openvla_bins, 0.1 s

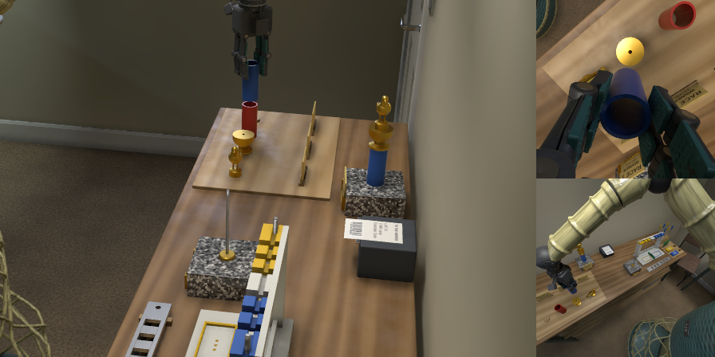R -40 -261 1970, -3 88 47, 87 -21 44, 37. Camera 940, 4 -88 -47

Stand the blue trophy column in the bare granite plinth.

127 135 110 128 132 131 62
